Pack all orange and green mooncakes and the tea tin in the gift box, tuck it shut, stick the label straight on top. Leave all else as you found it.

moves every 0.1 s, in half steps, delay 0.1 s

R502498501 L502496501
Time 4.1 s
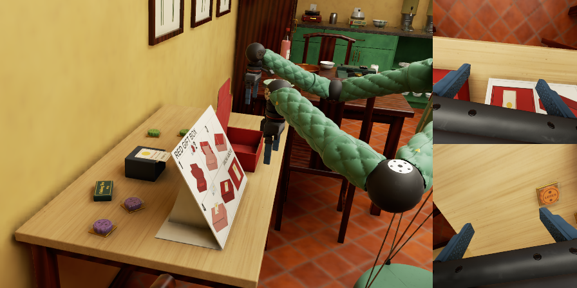C523 R547640707500600500465500407110e657634746 L552644561500600500464500407110e604604447

R502494501 L502494501
R502488500e492490494 L502488501e494498508
R504478499e492482494 L502478500e494486508
R504468501e494472493 L502468500e494476508
R504462501e494464491 L504460501e494470510
R502454501e492456492 L504452501e492464510
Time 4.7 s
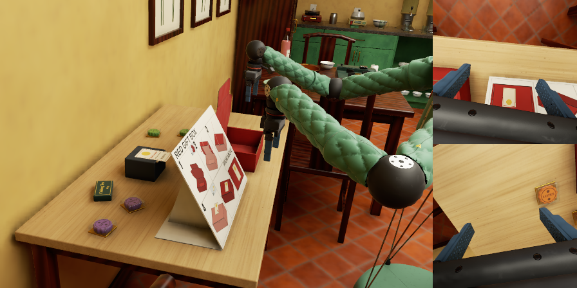C523 R547638707500600500465500407110e657631746 L552641561500600500464500407110e604601447

R502448501e490452492 L502446501e492462510
R502440501e488448493 L502440501e490458511
R502446500e490452492 L502446501e492460510
R502448500e490452492 L502448501e492460508
R502456501e492458494 L502456501e492464508
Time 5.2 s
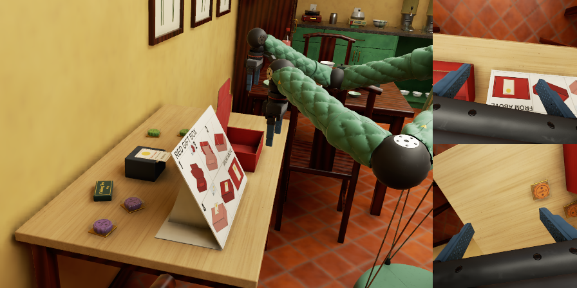C523 R547623707500600500465500407110e656618746 L552627561500600500464500407110e604589447

R502460501e492460494 L502458501e492468510
R504458501e492460492 L502458501e492468510
R502456501e492458492 L502456501e494464510
R502454501e492456492 L504454501e494462508
R504454501e492456494 L504452501e492464510
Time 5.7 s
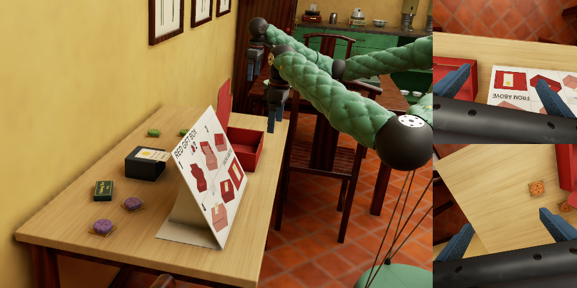C523 R547612707500600500465500406110e656607746 L552616561500600500464500407110e604577447

R504452501e492454494 L502452501e492464510
R502454501e492456492 L502454501e492464510
R502452501e490454492 L502450501e492462510
R502454500e490456492 L502452501e492462510
R504458501e492458492 L504458501e492466510
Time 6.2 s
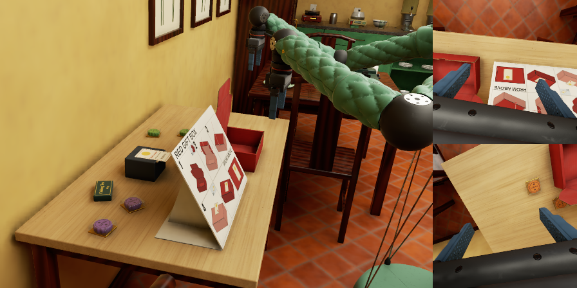C523 R547601707500600500465500406110e656595746 L552604561500600500464500407110e604566447

R504454501e492456492 L502454501e492464510
R502452501e492452492 L502452501e492462510
R502452501e490452492 L504452501e492460510
R504452501e490454492 L504452501e492462510
R504452501e490454492 L502450500e492462510
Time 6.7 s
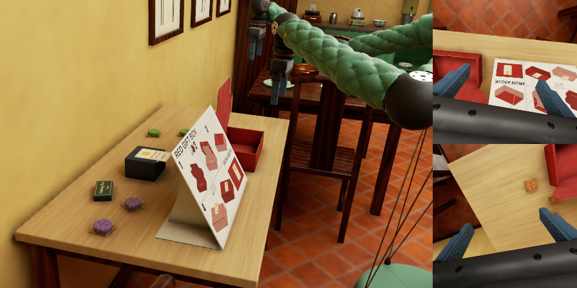C523 R547591707500600500465500406110e657584746 L552594561500600500464500407110e604554447

R502454501e490454492 L502452501e492464510
R502454501e490456492 L502454501e490464511
R502454501e490456492 L502454501e490466511
R504460501e492460492 L504458501e492468510
R504466501e494462491 L504466501e492468510
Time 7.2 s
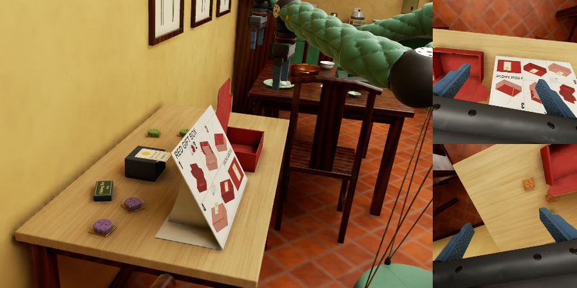C523 R547578707500600500465500406110e656573747 L552581561500600500464500407110e604543447

R504476501e494470491 L504476501e492476510
R502486501e492482492 L502484501e492490510
hold
hold
hold
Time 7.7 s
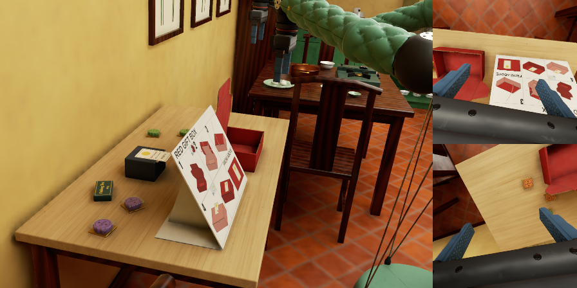C523 R547573707500600500465500406110e657567746 L552576561500600500464500407110e604537447

hold
hold
hold
R504496501 Le489486507
Le489474505
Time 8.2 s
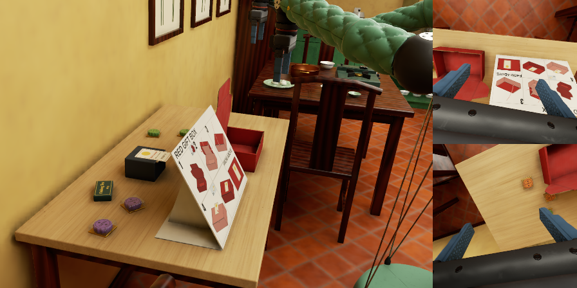C523 R547573707500600500465500406110e657567747 L552576561500600500464500407110e604537447

Le489470505
Le487472507
Le487470507
Le487470507
Le489474507
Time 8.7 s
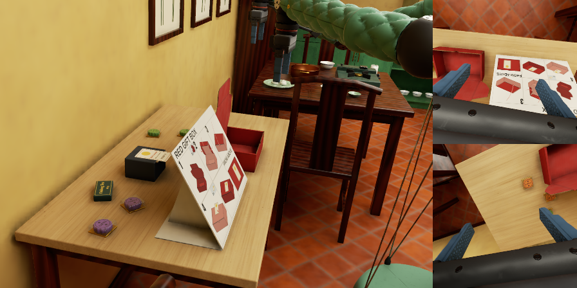C523 R547573707500600500465500406110e657567747 L552577561500600500464500407110e604528446

Le489472507
Le488470509
Le488472509
Le488476511
Le488474509
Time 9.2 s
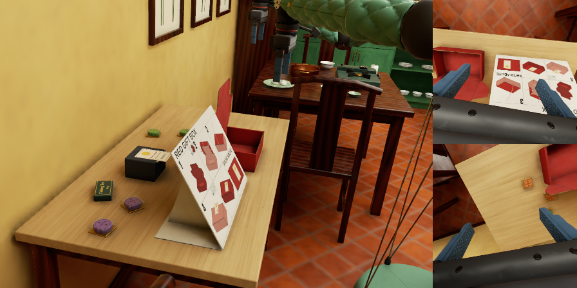C523 R547573707500600500465500406110e657567747 L552576561500600500465500407110e603519445

Le488470509
Le486476512
Re490488492 Le487470514
Re490496494 Le487472514
Le487472516
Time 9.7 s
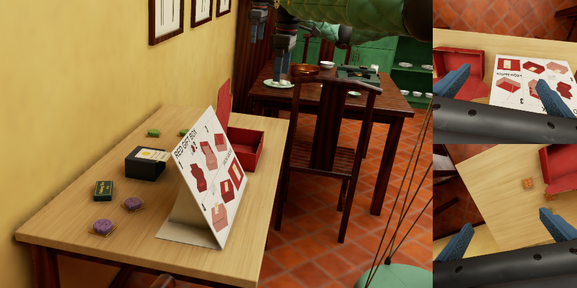C523 R547573707500600500465500406110e657566747 L552576561500600500464500407110e603511445

Le487468516
Le487466516
Le487466516
Le487470516
Le487470516
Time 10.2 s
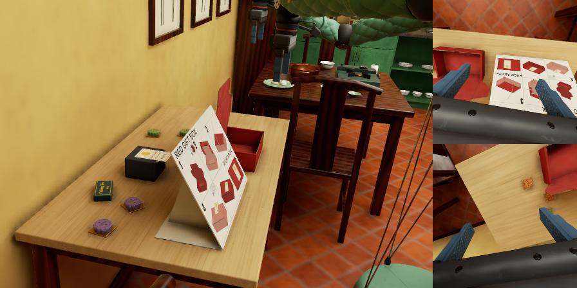C523 R547573707500600500465500407110e657566747 L552576561500600500464500407110e603503446

Le487464520
Le487462520
Le487460522
Le487460522
Le487464522
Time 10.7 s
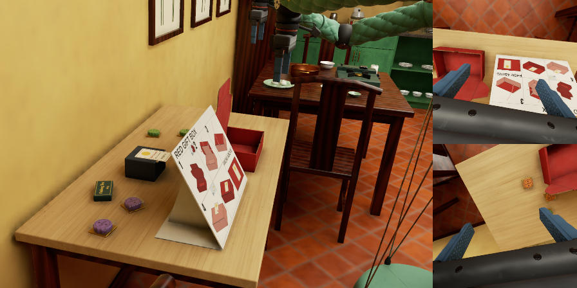C523 R547573707500600500465500406110e657566747 L552576561500600500464500407110e603493448

Le487470522
hold
hold
hold
hold
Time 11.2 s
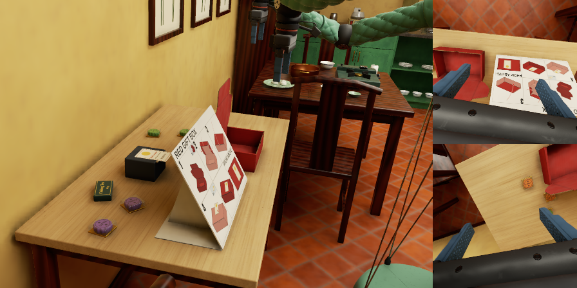C523 R547573707500600500465500406110e657566747 L552576561500600500464500407110e603488449

hold
B501501500
B504502501
B507503502
B510504503
B513505504
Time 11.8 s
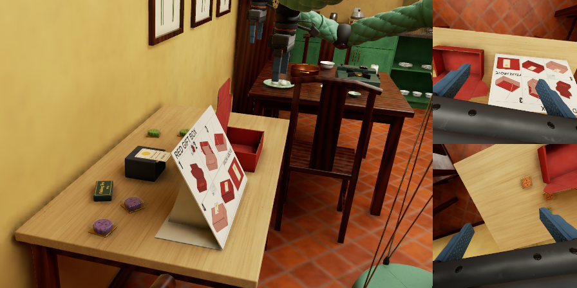C523 R544573706500600500465500406110e655566746 L550576560500600500465500406110e601488449

B516507504
B518508505
B520509506
B522510506
B525511507
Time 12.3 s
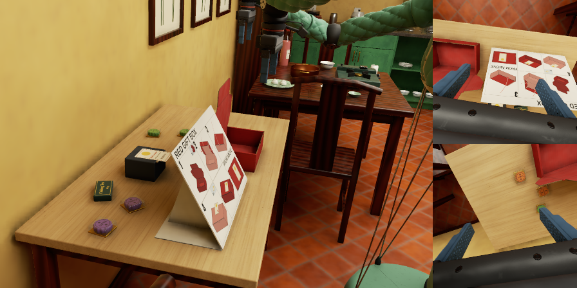C523 R532573702500600500467500406110e643566744 L540576556500600500467500406110e594488446

B527512508
B528513508
B529513508
B530513508
B531514508
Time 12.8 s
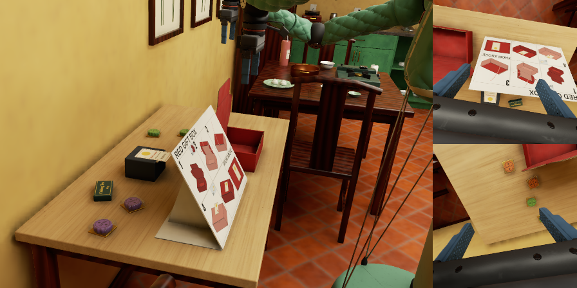C523 R513573695500600500469500405110e623566741 L525576550500600500469500405110e583488441

B532515509
B531514509
B531514509
B531514509
B531514509
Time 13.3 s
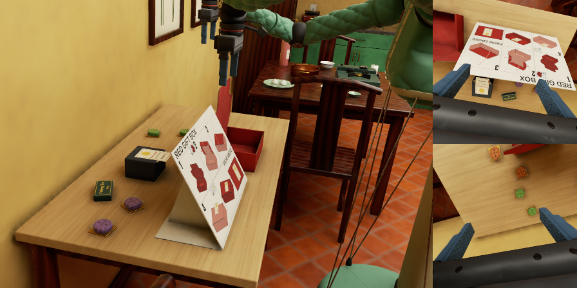C523 R492573687500600500472500404110e601566736 L509576542500600500472500404110e570488435

B530513508
B528512508
B526512508
B524511507
B522510506
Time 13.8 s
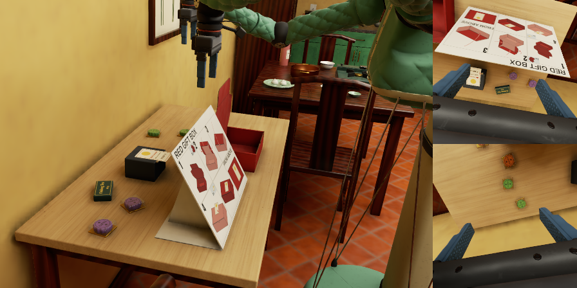C523 R472573678500600500475500403110e580566731 L494576534500600500475500403110e558488429

B520509506
B519508505
B515506504
B513506503
B510504503
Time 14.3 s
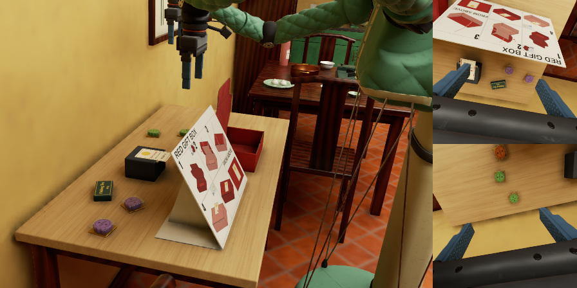C523 R461573673500600500477500403110e566566727 L485576529500600500477500403110e550488425

B507503502
hold
hold
hold
hold
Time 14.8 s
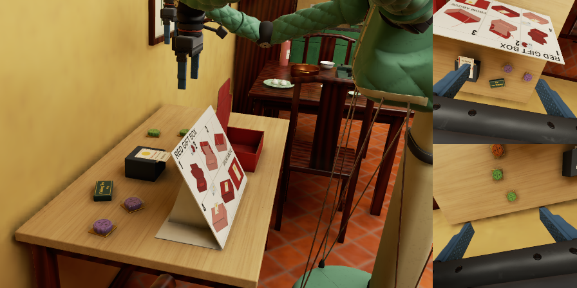C523 R458573672500600500478500403110e562566726 L483576528500600500477500403110e548488423

hold
hold
R500512500500500502474e494486503
R498530500500498502500e500478514
R494554503500496504500e505468526
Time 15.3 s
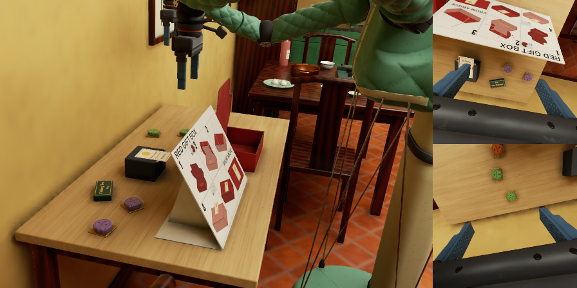C523 R457575671500600501478500403110e562566727 L482576528500600500477500403110e548488424

R490576501501494506500e505466526
R486594502501494508500e507492511
R484600500499494508500e505524491
R484604500499494508500
R482602500499494510500
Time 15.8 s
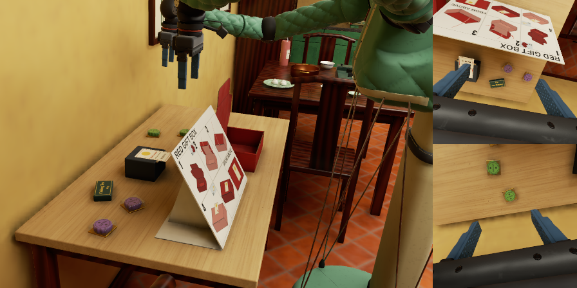C523 R453598671495600501483500401084e566562733 L483576528500600500477500403110e548488423

R484604498501494510500
R486602498501494508500
R486604498501494508500e502554462
R484602498501494510500
R484602498501494510500
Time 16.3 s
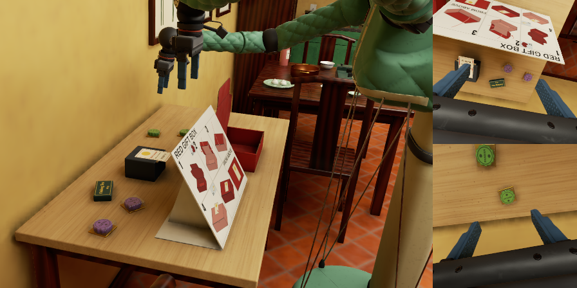C523 R448626671488599501488500401084e569575728 L483576528500600500477500403110e548488423

R484604500501492510500
R484600500501492508500
R486586500501494508500
R492568497501496506500
R494542499e489512473
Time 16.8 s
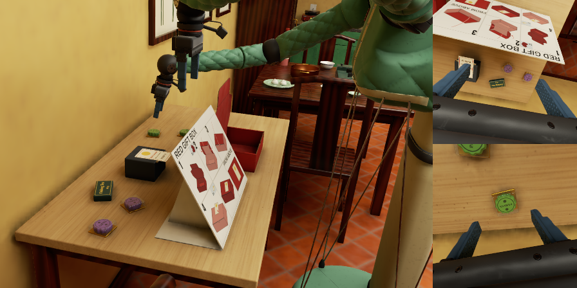C523 R444650670481598501494500400084e570585721 L483576528500600500477500403110e548488423

R498516500e488502481
R502504502500500502500
hold
hold
hold
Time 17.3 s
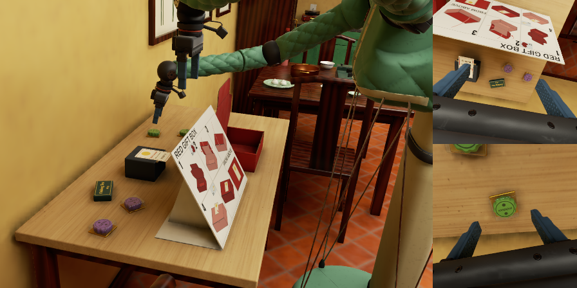C523 R443656670479598501495500400084e570587719 L483576528500600500477500403110e548488423

hold
R502496502
R504494504
hold
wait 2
R500508500
